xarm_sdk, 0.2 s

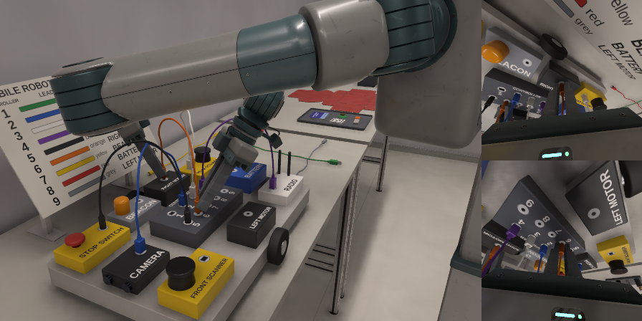R 412 286 126, 30 45 -84, -83 55 0, 13. L 607 238 131, -23 -36 -90, 83 -55 0, 13. Base. Camera -119 825 542, 57 -72 -39, -79 -62 0
right.set_servo_cartesian([412.4, 285.8, 126.0, 180.0, 32.7, -123.6])
right.set_gripper_position(84)
left.set_servo_cartesian([607.0, 237.9, 131.0, 179.8, 25.3, 56.2])
left.set_gripper_position(84)
base.move(0.0, 0.0, 0.0)

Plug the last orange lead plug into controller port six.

right.set_servo_cartesian([412.4, 286.2, 113.2, 179.8, 32.2, -123.6])
right.set_gripper_position(0)
left.set_servo_cartesian([607.0, 238.1, 119.0, 179.8, 25.1, 56.3])
left.set_gripper_position(0)
